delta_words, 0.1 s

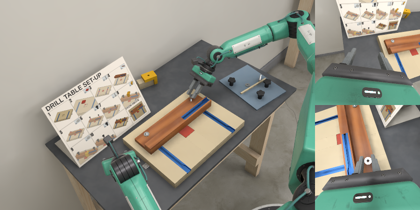R 81 1102 1121, -53 74 -41, -61 0 79, 23. L -219 994 707, -30 67 68, 92 2 38, 70. Base. Camera 2013, -5 72 69, 100 7 0

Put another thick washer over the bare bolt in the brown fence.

R left 5 down 4 near 4 tipaway 0 close 23 L right 0 B500500500
